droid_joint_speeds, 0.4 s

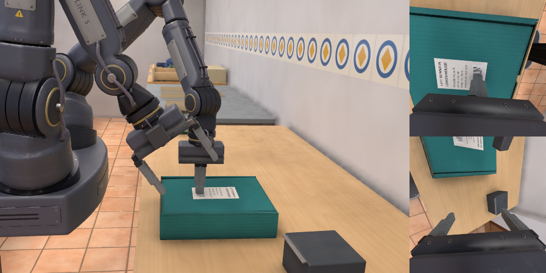R joints -75 22 -75 150 8 -11 -94, 350 -205 199, 57 -3 -82, 82 -5 57, 110. L joints -22 54 5 105 -39 36 -33, 407 13 76, 0 0 -100, -100 5 0, 0. Torso joints 579. Base. Camera 274 -937 458, 14 96 -25, 99 -14 3

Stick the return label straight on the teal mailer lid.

[-0.01, 0.00, -0.01, 0.00, 0.00, 0.00, 0.00, 0.00, 0.00, -0.08, 0.04, 0.01, 0.04, 0.07, -0.02, 1.00, 0.000, 0.000, 0.000, 0.000]
